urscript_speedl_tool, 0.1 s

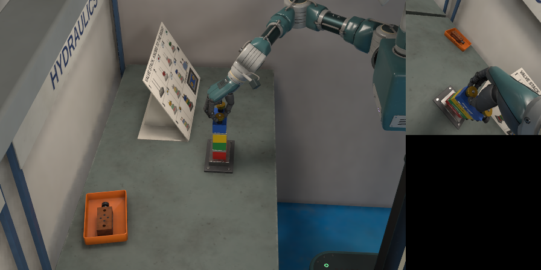R 44 1124 1462, 1 100 0, -97 1 -24, 19, tips 10 30 124, 26 63 125, 6 65 125, -10 40 60, -21 40 54. Base. Camera 1334, -1 64 77, 100 1 0

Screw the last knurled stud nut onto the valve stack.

speedl(in_tool([0.000, 0.000, 0.000, 0.00, 0.02, 1.21]), a=5)
rq_move(243)
set_thumb([0.000, 0.000, 0.000])
set_index([0.000, 0.000, 0.000])
set_middle([0.000, 0.000, 0.000])
set_ring([0.001, 0.005, -0.013])
set_little([0.000, 0.000, 0.000])
set_base([0.000, 0.000, 0.00])
